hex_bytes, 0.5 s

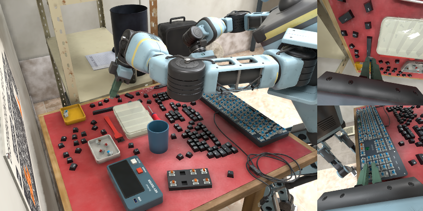R 202 557 1071, 30 67 -68, -89 -5 -45, 10. L -180 517 901, -43 90 -9, 24 2 -97, 6. Base. Camera 1346, -1 54 84, 100 2 0

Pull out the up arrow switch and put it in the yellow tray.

800800800800800800E932FB7E0B1F82E6958C7FFF800800800
